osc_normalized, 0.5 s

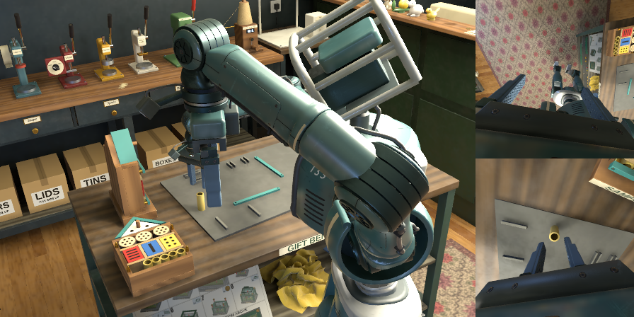R 379 -479 109, 1 1 -100, 80 -60 0, 37. L 327 228 535, 0 0 -100, 0 -100 0, 110. Base. Camera 319 911 935, -4 -88 -48, -100 8 -5

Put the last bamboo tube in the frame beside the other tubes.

[0.003, 0.008, -0.201, 0.011, -0.007, -0.015, 0.32, 0.000, 0.000, 0.000, 0.000, 0.000, 0.000, -1.00, 0.000, 0.000, 0.000]
